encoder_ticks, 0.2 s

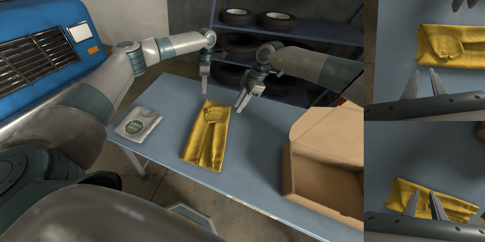R joints 93 15 -96 75 -79 84 -50, 672 -17 105, -9 10 -99, -94 -33 5, 31. L joints 87 26 -86 66 92 -89 -35, 750 184 97, -2 -11 -99, -96 -27 5, 31. Torso joints 650. Base. Head 25 50. Camera 127 33 571, 58 27 -77, 42 -91 0
3107,2215,960,2897,1153,3001,1476,31,3041,2346,1075,2794,3093,1038,1650,31,650,0,0,2048,2333,2618

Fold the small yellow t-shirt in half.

3088,2167,957,2778,1146,2990,1478,31,3031,2340,1080,2771,3095,1041,1547,31,650,0,0,2048,2333,2618
